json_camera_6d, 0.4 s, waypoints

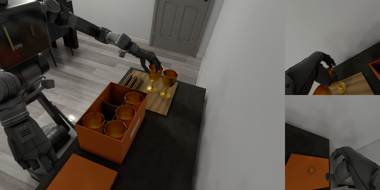R -265 176 503, -9 74 67, 70 52 -48, 52, tips 15 14 124, 24 80 125, 6 80 125, -10 40 66, -22 39 60. L 56 -133 1004, 34 76 55, -91 12 39, 28, tips 15 -25 124, 24 -69 125, 6 -69 125, -10 -40 66, -21 -39 60. Base. Camera 826, 9 -74 -67
{"right": {"position": [-0.265, 0.176, 0.503], "rotation": [0.704, -0.426, 0.568, 0.704, 0.523, -0.480], "gripper": 0.052, "thumb": [0.015, 0.014, 0.124], "index": [0.024, 0.080, 0.125], "middle": [0.006, 0.080, 0.125], "ring": [-0.010, 0.040, 0.066], "little": [-0.022, 0.039, 0.060]}, "left": {"position": [0.056, -0.133, 1.004], "rotation": [-0.229, 0.638, -0.735, -0.913, 0.122, 0.390], "gripper": 0.028, "thumb": [0.015, -0.025, 0.124], "index": [0.024, -0.069, 0.125], "middle": [0.006, -0.069, 0.125], "ring": [-0.010, -0.040, 0.066], "little": [-0.021, -0.039, 0.060]}, "base": [0.000, 0.000, 0.000]}

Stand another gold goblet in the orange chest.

{"right": {"position": [-0.265, 0.176, 0.503], "rotation": [0.704, -0.425, 0.568, 0.704, 0.523, -0.481], "gripper": 0.052, "thumb": [0.015, 0.014, 0.124], "index": [0.024, 0.079, 0.125], "middle": [0.006, 0.080, 0.125], "ring": [-0.010, 0.041, 0.066], "little": [-0.021, 0.039, 0.060]}, "left": {"position": [0.115, -0.164, 1.054], "rotation": [0.067, 0.677, -0.733, -0.934, 0.301, 0.192], "gripper": 0.028, "thumb": [0.015, -0.025, 0.124], "index": [0.024, -0.069, 0.125], "middle": [0.006, -0.069, 0.125], "ring": [-0.010, -0.040, 0.065], "little": [-0.021, -0.040, 0.059]}, "base": [0.000, 0.000, 0.000]}
